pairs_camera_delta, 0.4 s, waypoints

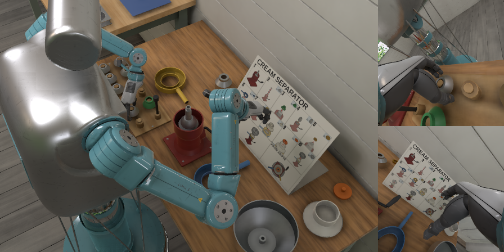R 180 0 1308, 1 61 80, 86 -41 30, 96, tips 15 -12 123, 21 106 124, 4 106 125. L -233 -63 1697, 0 62 78, 27 -76 60, 64, tips 16 -8 125, 21 -86 125, 4 -86 125. Base. Camera 1333, -1 -61 -80

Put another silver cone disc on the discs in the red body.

L: position x=+1 y=+0 z=+3 rotation rx=-0.1 ry=-0.2 rz=-0.4 grip=-10 thumb thumb_x=+0 thumb_y=-5 thumb_z=+0 index index_x=+0 index_y=+5 index_z=+0 middle middle_x=+1 middle_y=+5 middle_z=+0
